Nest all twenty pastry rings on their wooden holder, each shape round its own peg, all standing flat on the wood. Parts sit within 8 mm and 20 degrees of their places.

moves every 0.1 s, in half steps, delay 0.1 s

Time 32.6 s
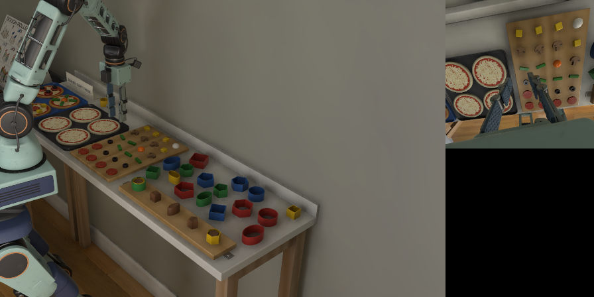C529 R419715698500600499575499434043e401597627

R465500603502510500500
R465500603502510500500
R465500603502510500500
R465500601502510500500
R465500601502510500500
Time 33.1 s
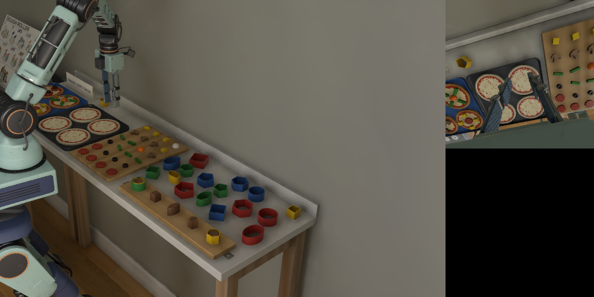C529 R410715726500600499568500427043e405608648

R465506601502510500500e491556576
R465514603502510500500e487566581
R467526601502510500500e477572582
R467538595502510498500e469578580
R475540578502508498500
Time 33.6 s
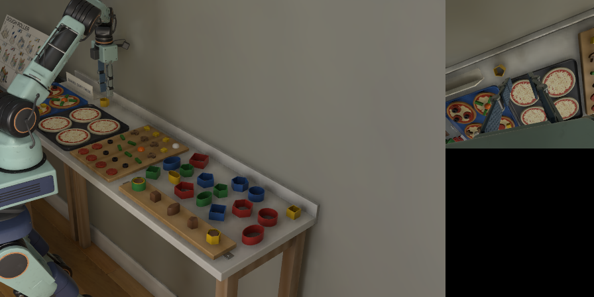C529 R400718755499600499561500421043e401625670

R485534551502508500500
R494518524
R499506508
hold
hold
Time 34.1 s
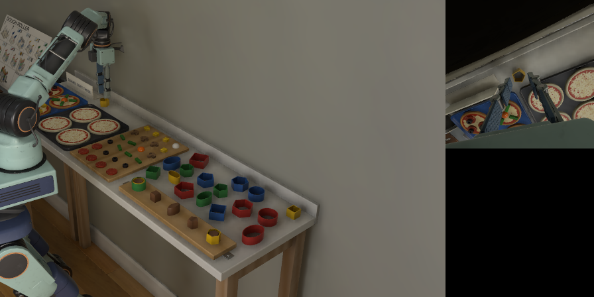C529 R396725767500600499556500417043e396638681

R500500500
R500508500
R498520500
R500532500
R500536500
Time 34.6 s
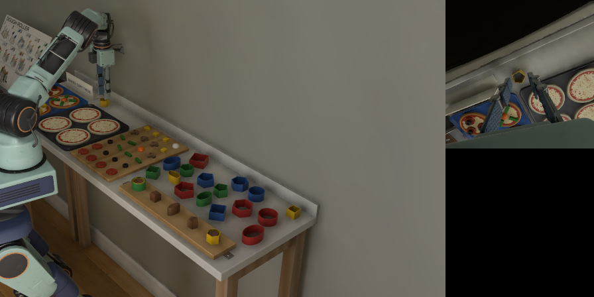C529 R396727767500600500557500418043e396638681

R500532500
R500522500
R500512500
R500506500
hold
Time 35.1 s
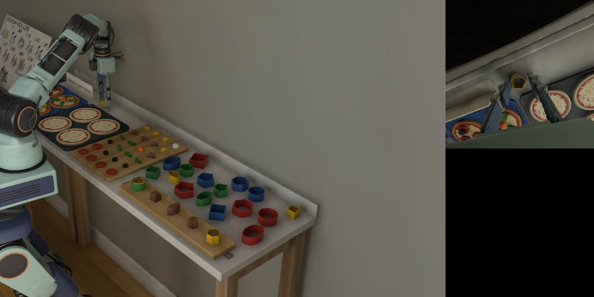C529 R396735767500600500557500418043e396641682

hold
R500500500502502500487
hold
R500500500500500500500
hold
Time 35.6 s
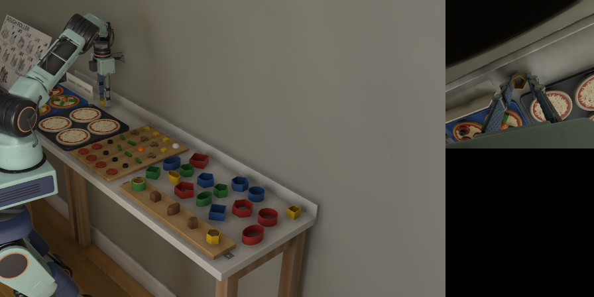C529 R396735767500600501556501417036e397640682

hold
R500500500500500500494
hold
hold
R500476500
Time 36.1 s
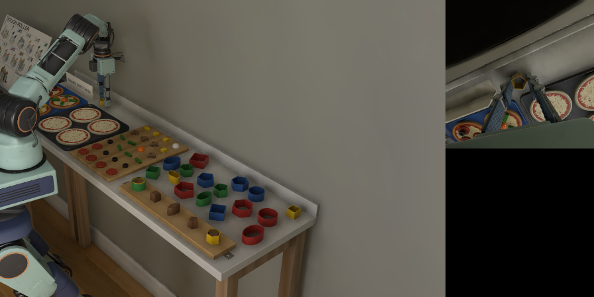C529 R396735767500600500556500417035e397641682

R500452498
R507444485500498500500
R515452467500496500500
R529456442500494500500
R539458419498494500500e536432431
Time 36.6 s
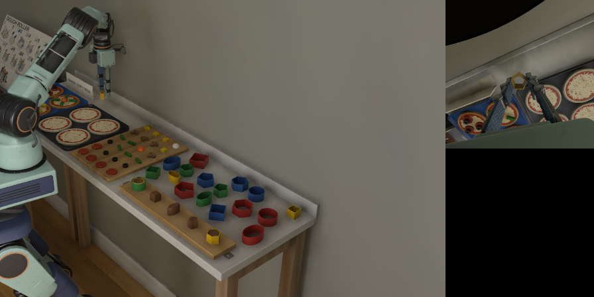C529 R397725763500600501557501418035e398633677

R544464410498494500500
R545468406498494500500
R543474405498494500500
R544480408498494502500
R544488410498494502500
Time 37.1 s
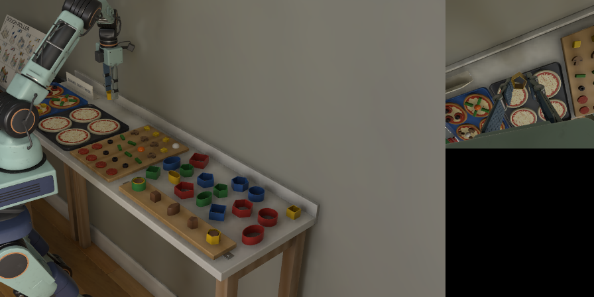C529 R409715739501600501562500421035e405614656

R544494408498494500500e510462429
R544496408498494500500
R546498408498494500500
R546500408498494500500
R544500408498494500500
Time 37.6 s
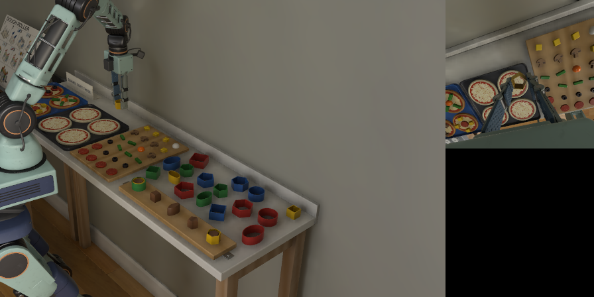C529 R421713714500600501566501425035e406603636

R544500408500494500500
R544500408500494500500
R544500408498494500500
R544500410498494500500e488486451
R544500410498494500500e488488453
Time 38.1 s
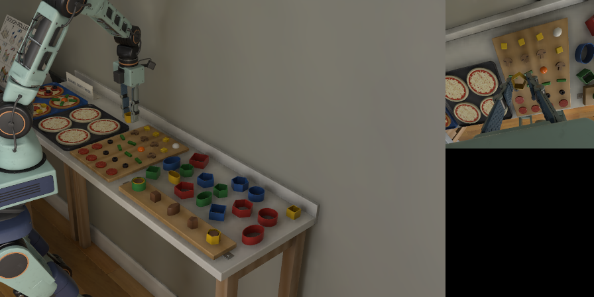C529 R433713688500600501571501429035e402596620

R547500406498494500500
R544500408498494500500
R544500408498494500500
R546500410498494498500
R544500408498494498500
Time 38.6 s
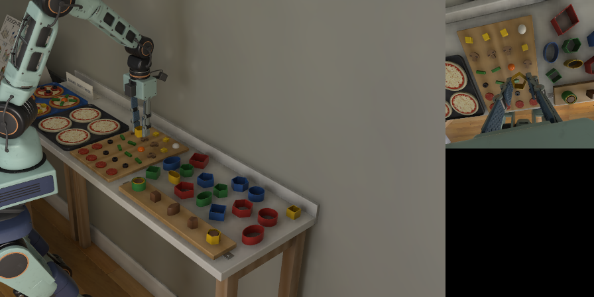C529 R446713662500600501575501434035e397593609

R544500408500494500500
R544500410500494500500
R546500410498494500500e505504466
R544500408498494500500e509506465
R544500408498494500500e509508467
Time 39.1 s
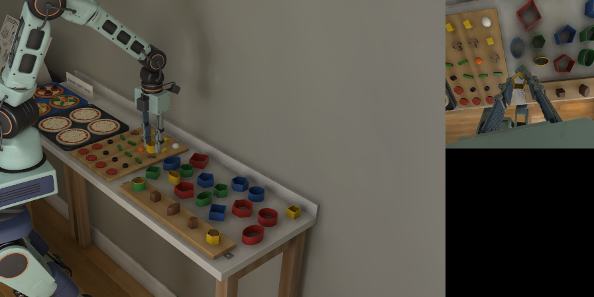C529 R458713637500600501579501438035e396593600

R544500408498494498500e509508467
R544500410498494498500
R544500410500494500500
R546500408500494500500
R544500408
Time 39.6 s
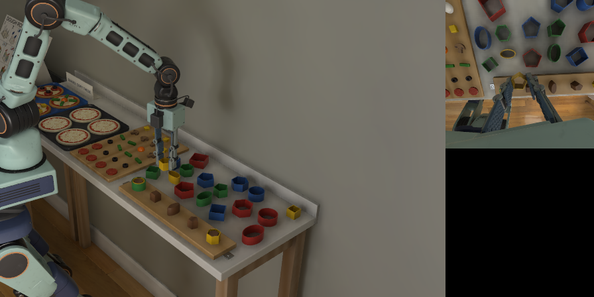C529 R470713611500600501582501443035e400596590

R544500410498496498500
R544502408498494498500
R544506408498494500500
R546514408500494500500e529536450
R544528412500494498500e531542449
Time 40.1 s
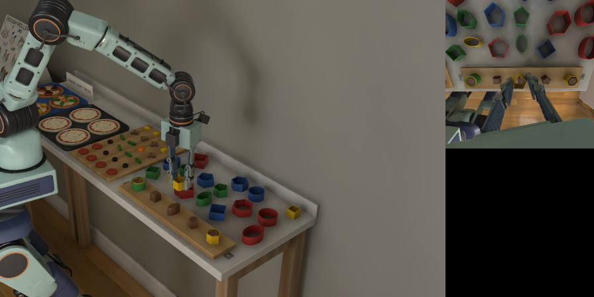C529 R482714586500600501585501447035e406602579

R539538419498494498500e532542455
R527536444498494498500
R517528469
R507514489
R500504498
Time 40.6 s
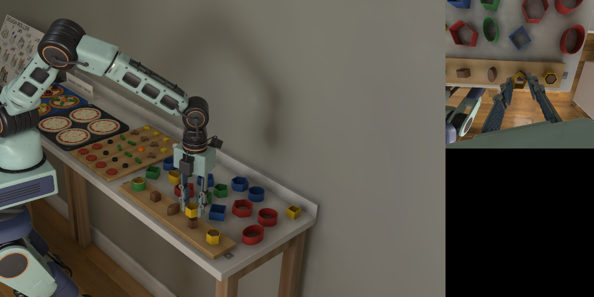C529 R491722567500600501588501452035e413612568

hold
hold
R500504498
R500508498
R500516498
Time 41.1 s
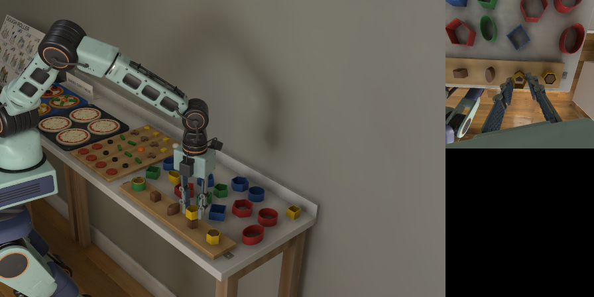C529 R491723567500600500588500452035e413612568

R500522500
R500528500
R500528500
R500522500
R500516500498500500500
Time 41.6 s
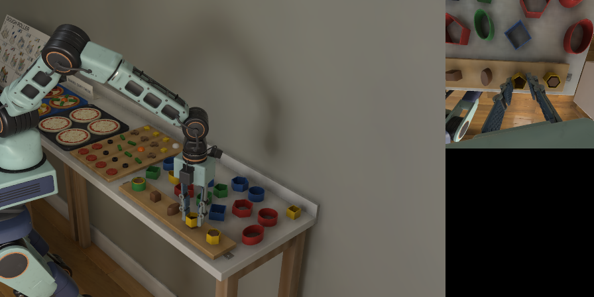C529 R491729567500600500588500452035e416614567

hold
R500502500
R500502500
hold
R500502500500500500510
R500502500500500500506
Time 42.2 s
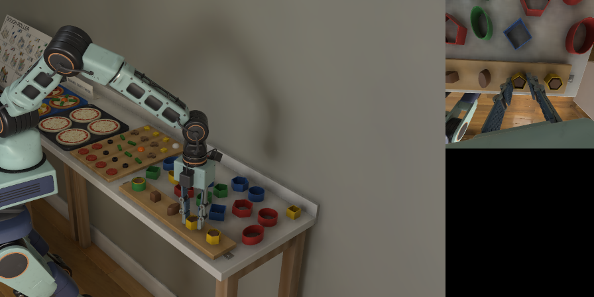C529 R491731567500600499588500452035e417615567

hold
hold
R500496500
R500480500
R500462500
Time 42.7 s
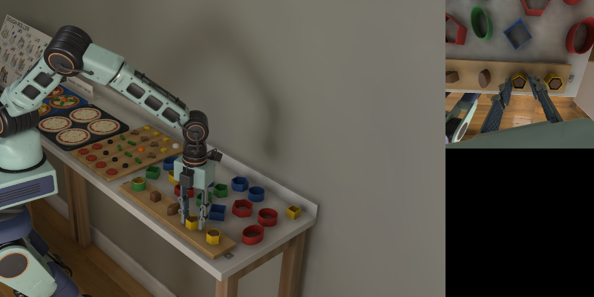C529 R491731567500600500588500452041e416615567

R500452500
R502452500
R500464500
R500478500
hold
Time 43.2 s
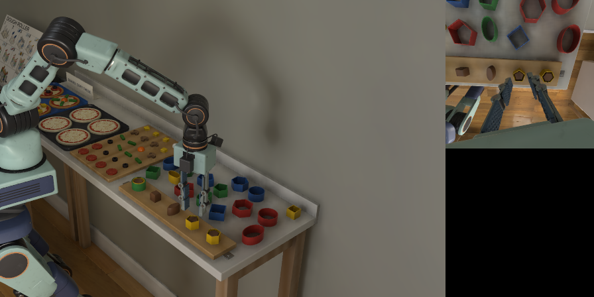C529 R491719567500600499588500452041e413610569

R500498500
hold
R500500500
hold
B500498500
B500494500
B500491500
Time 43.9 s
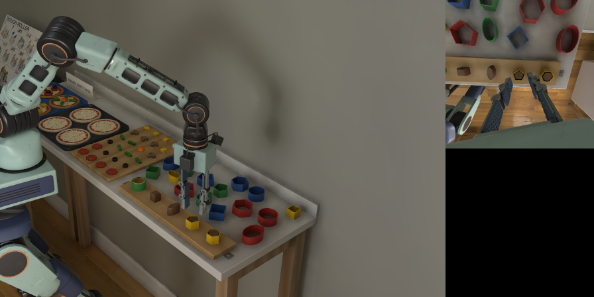C529 R492719566500600499588500452041e413610569

B500487500
B500483500
B500480500
B500477500
B500475500
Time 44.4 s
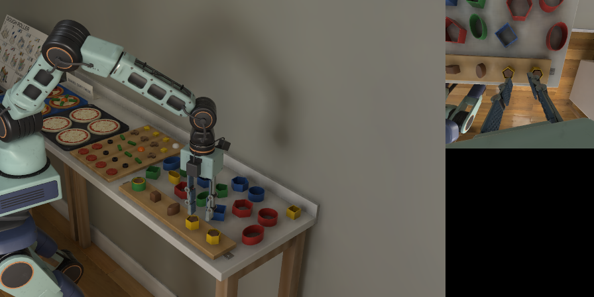C529 R497719559500600499588500452041e417610563

B500472500
B500469500
B500467500
B500466499
B500464499
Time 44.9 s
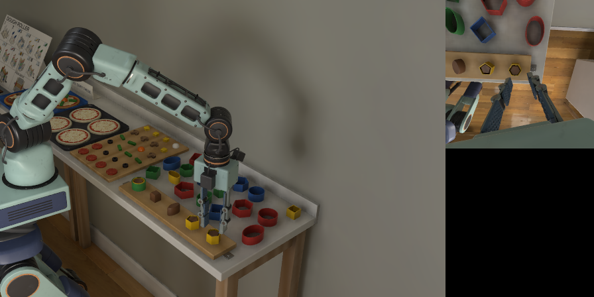C529 R506719545500600499588500452041e426610550

B500463500
B500462500
B500463500
B500463500
B500462500
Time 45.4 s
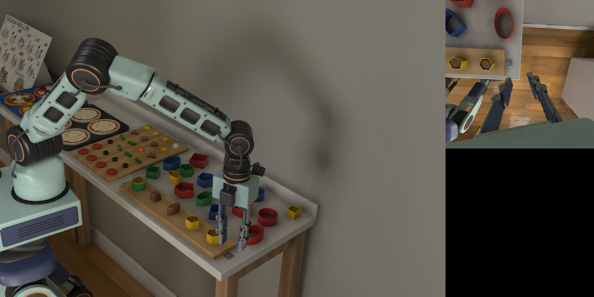C529 R518719528500600500587500452041e438610533

B501463500
B501464500
B500467500
B500468500
B500470499
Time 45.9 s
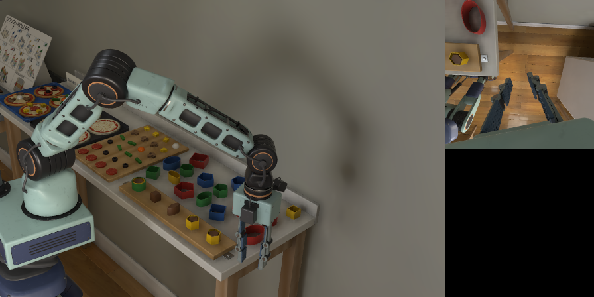C529 R529719512500600500587500452041e449610516

B500473499
B500476500
B500479500
B500482500
B500485500
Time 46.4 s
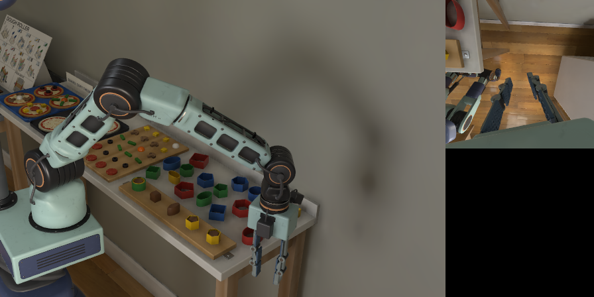C529 R537719501500600500587500451041e457610504

B500489500
B500493500
B500496500
hold
hold
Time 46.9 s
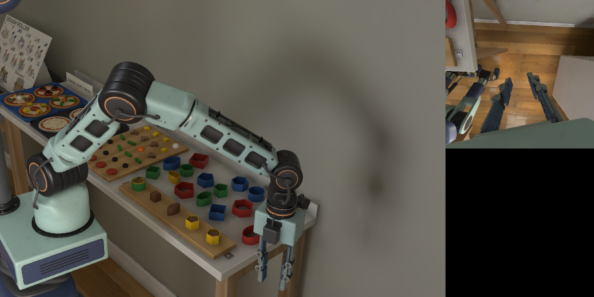C529 R540719497500600500587500451041e461610500

R500500504500500500520
R499498516500496500500
R499494536500490500500
R500494570500488500500
R499496596500486500500
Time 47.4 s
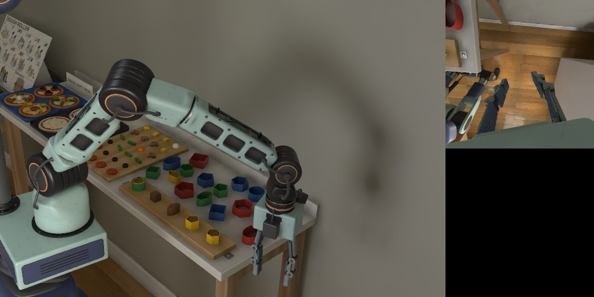C529 R539718503500600500590500455061e460609501

R498498606500484500500
R496498608500484500500
R496498606500486500500
R496500608502486500500
R496500610502486500500e519504530
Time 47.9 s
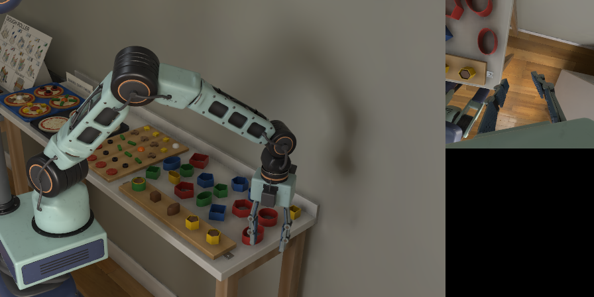C529 R539717532500600499595499469061e463606512

R498500608500484500500
R498500606500484500500
R496500606502486500500
R496500608502486500500
R498500608502484500500
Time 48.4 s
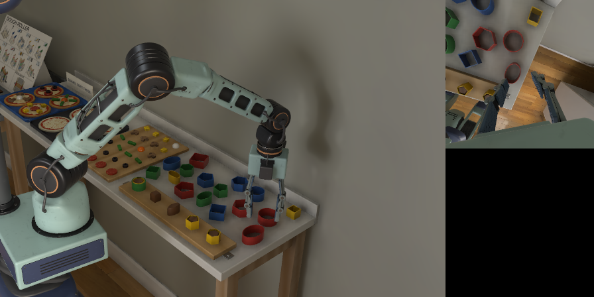C529 R538717562500600500598500482061e469608522

R498500608500484500500
R498500608500486500500
R498502608502486500500
R498508606502484500500e530532549
R497522604502484500500e534540551
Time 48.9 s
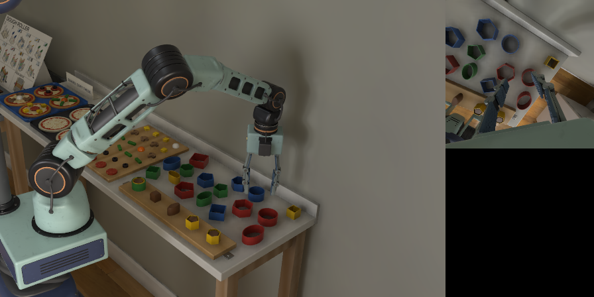C529 R538718592500600500600500497061e476613537

R498534594500486500500e531542555
R500534566500488498500
R499530538502492498500
R499516514
hold
